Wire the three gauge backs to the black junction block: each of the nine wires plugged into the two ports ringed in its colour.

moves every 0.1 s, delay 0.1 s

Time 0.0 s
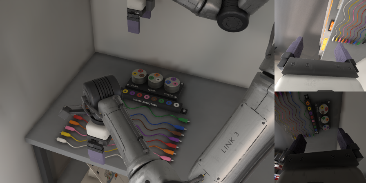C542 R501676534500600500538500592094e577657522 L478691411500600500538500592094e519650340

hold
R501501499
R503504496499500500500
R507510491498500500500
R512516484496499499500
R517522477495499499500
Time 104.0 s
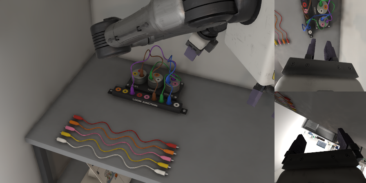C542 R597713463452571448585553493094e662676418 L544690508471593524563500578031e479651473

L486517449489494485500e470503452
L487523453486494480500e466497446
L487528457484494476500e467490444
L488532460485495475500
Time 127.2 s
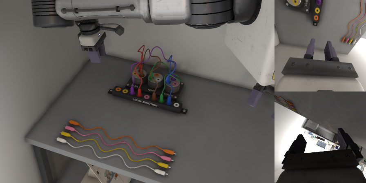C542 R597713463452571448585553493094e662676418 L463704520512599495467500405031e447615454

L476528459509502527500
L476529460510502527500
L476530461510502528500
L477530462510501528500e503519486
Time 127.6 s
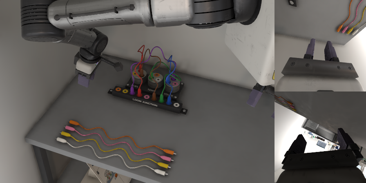C542 R597713463452571448585553493094e662676418 L452716503474596509465500406031e444616442

L478530464510501527500
L480529468510502525500
L486523476508502519500
L491515485506501513500
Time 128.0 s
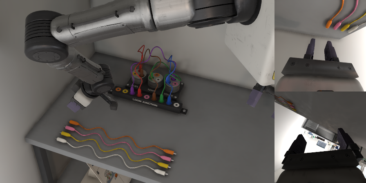C542 R597713463452571448585553493094e662676418 L443729488441577523464500407031e446626438

L494507493503500507500
hold
hold
hold
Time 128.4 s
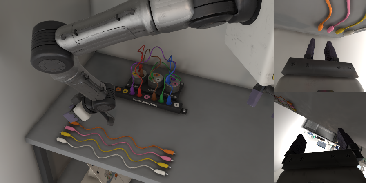C542 R597713463452571448585553493094e662676418 L441733483432568528463500407031e448631437

L500503501500500500493
L500508502
L499513504500501500500
L499517504
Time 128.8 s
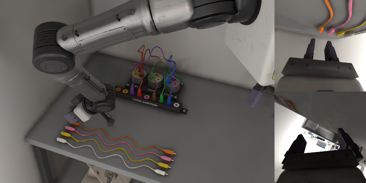C542 R597713463452571448585553493094e662676418 L441735484432568528463500407031e449632438

L500517503500501499500
L500515502500501499500
L500510501
L500506500
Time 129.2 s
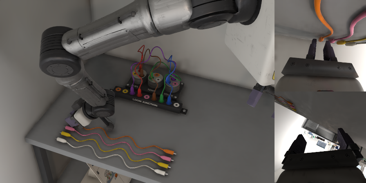C542 R597713463452571448585553493094e662676418 L440742485433568529461500408024e452637440

hold
L500501500
L500500501500500500476
hold
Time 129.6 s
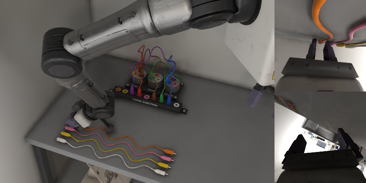C542 R597713463452571448585553493094e662676418 L440743485433568529461501408024e453638441

hold
hold
hold
hold
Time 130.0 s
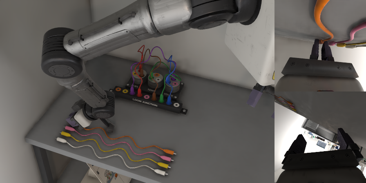C542 R597713463452571448585553493094e662676418 L440743485433568529461501408012e453638441

hold
hold
L500496500
L501490500499499499500
L502482503498495494500
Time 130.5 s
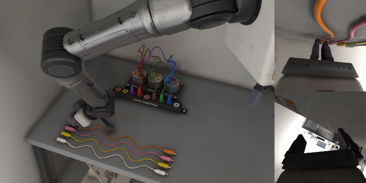C542 R597713463452571448585553493094e662676418 L440742485433569528461500408011e453638441

L505475507496491489500e487474499
L508473512495488485500
L512475515495486482500
L517479518496485480500
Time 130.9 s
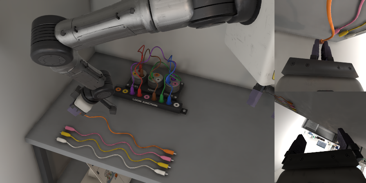C542 R597713463452571448585553493094e662676418 L443732489443580516475500403011e448629440

L519482521497484479500
L521486523498484479500
L522490523499484479500
L523493523500484479500
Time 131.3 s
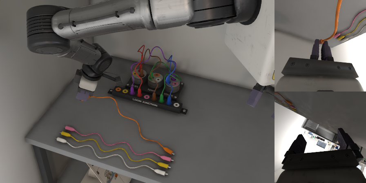C542 R597713463452571448585553493094e662676418 L451725498467594502498501400011e446623443

L522494523502484479500
L522496522503484479500
L522498521504484479500
L522501521505485479500
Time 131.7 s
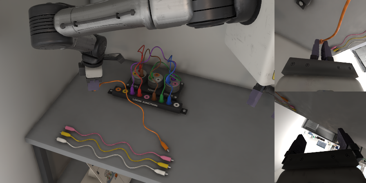C542 R597713463452571448585553493094e662676418 L461723507497600500521500402011e447623446

L522502521507484480500
L524505522508483482500e505510504
L526508522507484484500
L528513522506487488500
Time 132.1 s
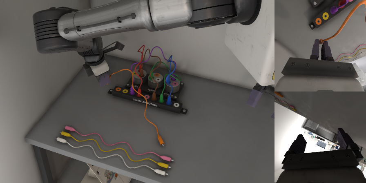C542 R597713463452571448585553493094e662676418 L471724516524596512544501410011e449627448

L525518520504490492500
L518521514502494496500
L510520508
L503515502
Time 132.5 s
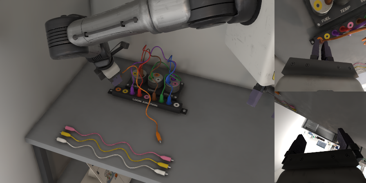C542 R597713463452571448585552493094e662676418 L480732523532593520554499416011e454635452

L501509500
hold
L500502499
hold
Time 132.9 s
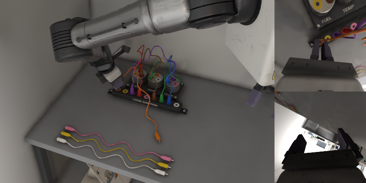C542 R597713463452571448585553493094e662676418 L481735524531593520554500416011e457638454

L500500500
hold
hold
L499502500
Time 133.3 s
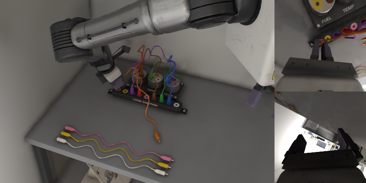C542 R597713463452571448585553493094e662676418 L481735524531593520554500416011e457638454

L499504499
L500506499
L500505499
L499504498
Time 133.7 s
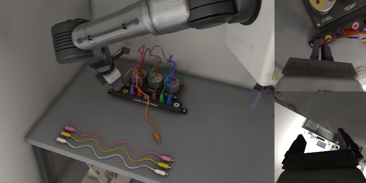C542 R597713463452571448585553493094e662676418 L480737523531593520554500416011e457639454

L498504496
L495505495
L493505493
L491504492
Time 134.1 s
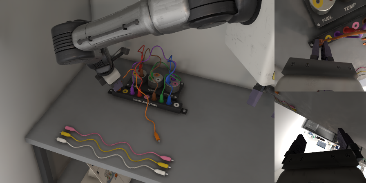C542 R597713463452571448585553493094e662676418 L480737523533592521554500416011e457639453

L489504491499500502500
L492505492
L497506496
L500505498
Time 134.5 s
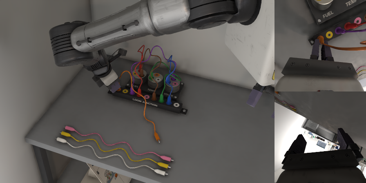C542 R597713463452571448585553493094e662676418 L478737522533592522554500416011e457639452

hold
hold
L501506497
L501508497
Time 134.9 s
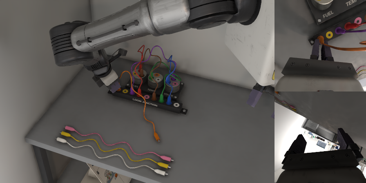C542 R597713463452571448585553493094e662676418 L478737522532592521554500416011e457639452

L501510497
L502511496
L502511496
hold
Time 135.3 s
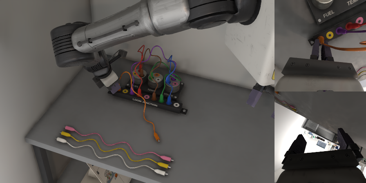C542 R597713463452571448585553493094e662676418 L478738522532592522555501416011e457640452

hold
L501504498
L500501500498500501510
L500500500499500501507
hold
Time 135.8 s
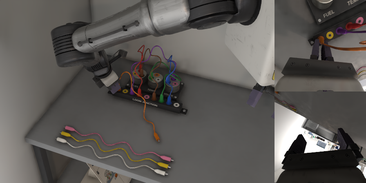C542 R597713463452571448585553493094e662676418 L478738522532593521555500416011e457640452

hold
hold
hold
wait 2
L499496499
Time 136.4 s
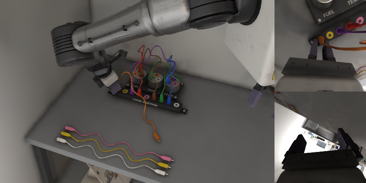C542 R597713463452571448585553493094e662676418 L478738522531593521554500416018e457640452

L497491498e494491499
L494484494499499501500
L492478490498497502513
L494477482495492505500
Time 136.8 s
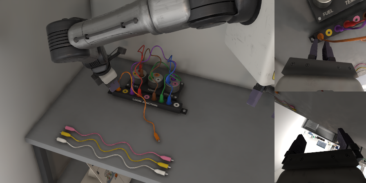C542 R597713463452571448585553493094e662676418 L476733520530593520555500417018e455636451

L498479475492487509500
L505482469489484511500
L511486466488482512500
L517489466487481512500
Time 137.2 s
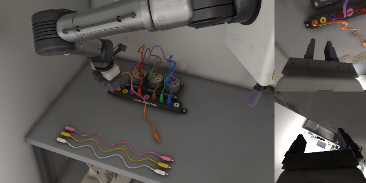C542 R597713463452571448585553493094e662676418 L476725509514598513570499429031e448627446

L521492468486480511500
L523494469485480510500
L525496470484480509500
L528498471483480508500e508509514
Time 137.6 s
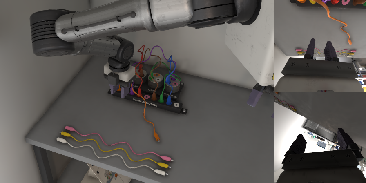C542 R597713463452571448585553493094e662676418 L485721495497600494587500451031e448626444

L529500472483480506500e509510516
L529502473483481505500
L529504473482481504500
L530505474482481503500
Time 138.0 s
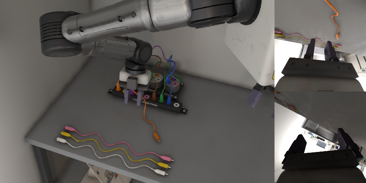C542 R597713463452571448585553493094e662676418 L497721483493595469598500478031e451631450

L529507475482481501500
L528510477482481500500
L526514478482481499500
L524517481483481498500
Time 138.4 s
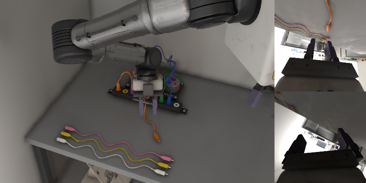C542 R597713463452571448585553493094e662676418 L509725473503583444600500506031e457639453

L519519483484482497500
L513516489488486497500
L507512493492491498500
L503506497
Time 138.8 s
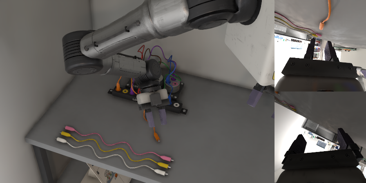C542 R597713463452571448585552493094e662676418 L516732467521569431596500529031e463647453

L501502499
hold
L500500500500500500500
L500501500500500500493
L499504500
L498508499
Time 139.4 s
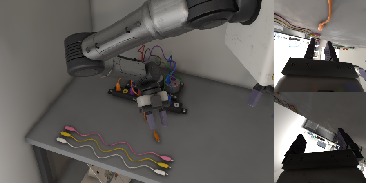C542 R597713463452571448585553493094e662676418 L516733466522568430595500531031e464648453

L498513498
L498517498e507506504
L499517499
L499514500500500500500
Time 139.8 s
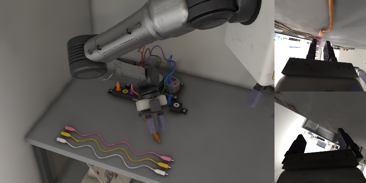C542 R597713463452571448585553493094e662676418 L516738466522568430595500531024e466651454

L500510500
L500507500
hold
hold
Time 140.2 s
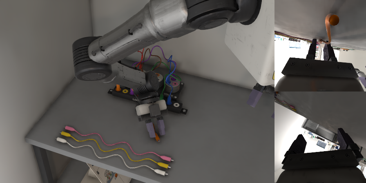C542 R597713463452571448585553493094e662676418 L516743466522568430595500531024e469653454

hold
L500500500500500500476
hold
hold
hold
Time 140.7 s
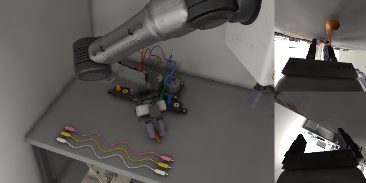C542 R597713463452571448585553493094e662676418 L515743466522568430595500531021e469653454

hold
hold
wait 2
L500495501
L499489502502499501500
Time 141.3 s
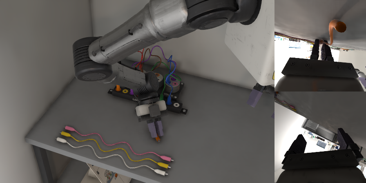C542 R597713463452571448585553493094e662676418 L515743466522568430595500531011e469653454

L497477505507497502500
L494466508512495504500
L492458512517494507500
L492454516521492509500
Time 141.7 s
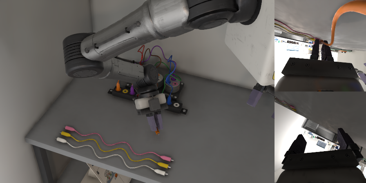C542 R597713463452571448585553493094e662676418 L514734468522575438594500534011e461646451

L494453517523492510500
L495453518523492511500
L496455520522491511500e484473486
L497456522522491512500
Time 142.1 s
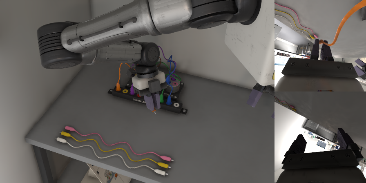C542 R597713463452571448585553493094e662676418 L512715475515593468589501545011e450633442

L499458523522492513500
L502459525521492514500
L504462528521492514500
L506465531520491515500
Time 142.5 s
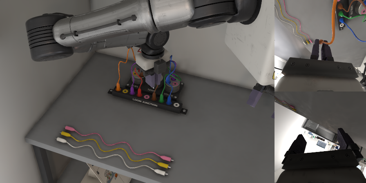C542 R597713463452571448585553493094e662676418 L511696484499600500583500556011e447626440

L509470536517491514500
L512476542514491512500e517510543
L514487548509491508500e522510547
L515498552505490504500e526511546
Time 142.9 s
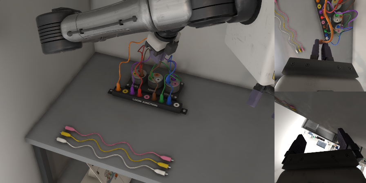C542 R597713463452571448585553493094e662676418 L515683499479595524575500566011e452629452

L514513552502490502500
L512527550501490501500
L508541543500493500500
L504549536500495499500e525519516
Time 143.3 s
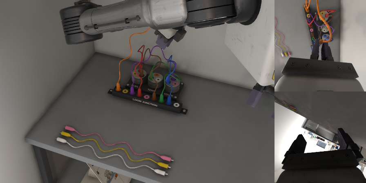C542 R597713463452571448585552493094e662676418 L521687521471593524564500577011e464635469

L498555529e522518510
L494557524e520519506
L492556517e518519502
L491551511e517518500
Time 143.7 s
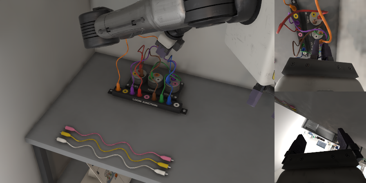C542 R597713463452571448585552493094e662676418 L521709535470593522560500580011e474643475

L493540506500500500500e514514499
L496530502e510511499
L497520500
L497513498
